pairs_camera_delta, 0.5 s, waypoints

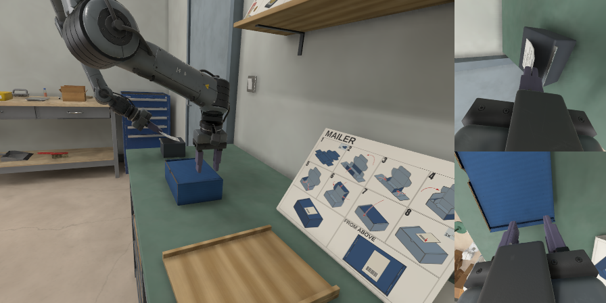R -64 50 791, -12 91 41, 92 -6 39, 47. L -337 -102 1214, 72 51 47, -59 81 2, 0. Base. Camera 395, 6 -96 -29

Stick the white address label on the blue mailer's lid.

R: position x=-1 y=+0 z=+0 | L: position x=+30 y=-43 z=-51 rotation rx=+0.0 ry=+0.0 rz=-0.1 grip=-1 | base forward=+0 left=+0 turn_left=+0.0
